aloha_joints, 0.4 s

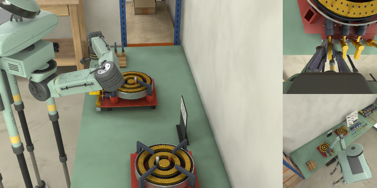R joints 4 109 -71 137 116 -89 108, 328 281 76, 0 0 -100, 46 -89 0, 14. Torso joints 619. Base. Camera 1183 -987 1005, -36 75 -56, 90 43 -1
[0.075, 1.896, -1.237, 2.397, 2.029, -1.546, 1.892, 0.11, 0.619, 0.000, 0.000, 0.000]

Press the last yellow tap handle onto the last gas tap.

[0.072, 1.897, -1.233, 2.393, 2.034, -1.549, 1.891, 0.00, 0.618, 0.000, 0.000, 0.000]
